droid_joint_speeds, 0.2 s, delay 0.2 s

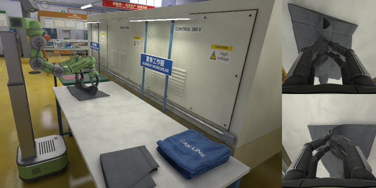R joints -4 -10 61 61 135 126 -44, 549 -164 136, 19 0 -98, -98 -6 -19, 0, tips 18 -3 147, 18 11 147, -18 10 147, -18 -4 147. L joints 6 -9 43 77 131 146 -46, 473 200 88, -1 -16 -99, 96 27 -5, 0, tips 18 4 147, 18 -11 148, -18 -10 147, -18 6 148. Torso joints 761. Base. Camera 35 -1884 667, 49 81 -33, 86 -51 5

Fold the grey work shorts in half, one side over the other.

[0.03, 0.77, -0.58, -0.62, 0.22, -0.31, 0.08, 1.00, 0.000, 0.000, 0.000, 0.000, 0.000, 0.000, 0.000, 0.000, 0.000, 0.000, 0.000, 0.000, -0.09, 0.37, -0.25, -0.31, -0.06, -0.12, 0.35, 1.00, 0.000, 0.000, 0.000, 0.000, 0.000, 0.000, 0.000, 0.000, 0.000, 0.000, 0.000, 0.000, 0.000, 0.000, 0.000, 0.00]
